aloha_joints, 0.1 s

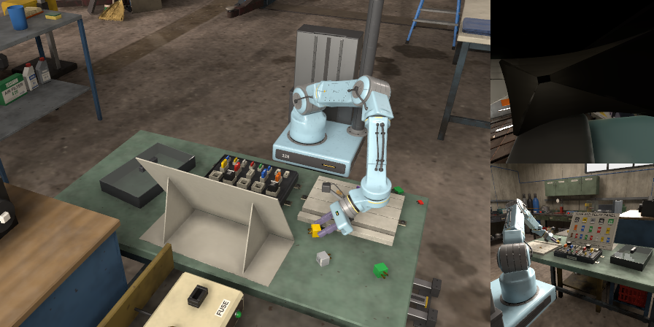R joints -49 59 -26 77 -56 69 -81, 644 222 21, 39 -70 -60, 87 49 -1, 36. Torso joints 489. Base. Camera 1688 454 941, -76 -34 -56, -41 91 -1
[-0.857, 1.033, -0.455, 1.338, -0.977, 1.207, -1.422, 0.50, 0.489, 0.000, 0.000, 0.000]

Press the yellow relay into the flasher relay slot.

[-0.858, 1.030, -0.455, 1.342, -0.979, 1.201, -1.420, 0.01, 0.489, 0.000, 0.000, 0.000]
